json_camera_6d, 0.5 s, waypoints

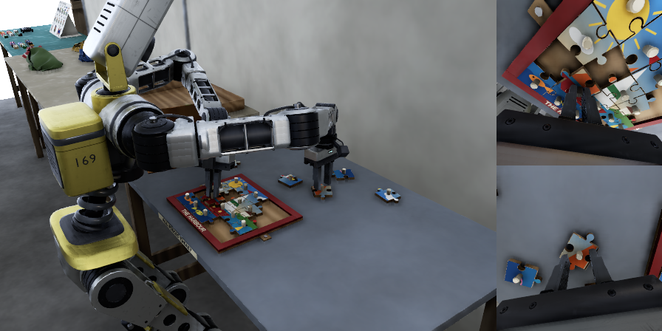R 215 50 1357, 4 90 44, -75 32 -58, 34. L -100 76 1323, -5 98 21, 94 11 -31, 10. Base. Camera 1486, -4 -90 -44
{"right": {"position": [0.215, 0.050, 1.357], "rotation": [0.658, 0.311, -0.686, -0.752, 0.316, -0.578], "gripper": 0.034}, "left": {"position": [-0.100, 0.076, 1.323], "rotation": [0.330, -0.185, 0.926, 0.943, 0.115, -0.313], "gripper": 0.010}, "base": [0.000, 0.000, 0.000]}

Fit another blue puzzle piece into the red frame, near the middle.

{"right": {"position": [0.215, 0.057, 1.361], "rotation": [0.658, 0.307, -0.688, -0.752, 0.323, -0.575], "gripper": 0.034}, "left": {"position": [-0.100, 0.083, 1.326], "rotation": [0.331, -0.185, 0.925, 0.943, 0.114, -0.314], "gripper": 0.000}, "base": [0.000, 0.000, 0.000]}
